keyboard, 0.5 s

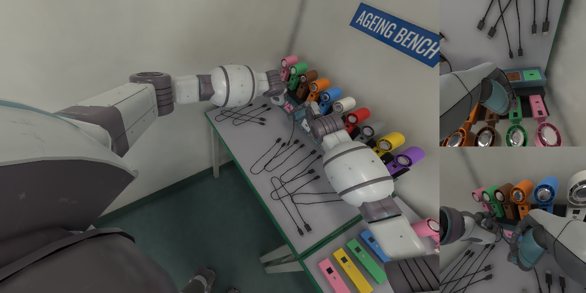R 330 636 621, -48 71 52, 74 0 68, 0, tips 25 47 134, 30 62 135, 9 56 79. L 330 610 780, 61 10 79, -10 -97 20, 0, tips 21 -48 153, 25 -69 155, 9 -55 79. Base. Camera 743, 0 82 57, 100 0 0

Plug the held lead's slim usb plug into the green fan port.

L> d5 w2
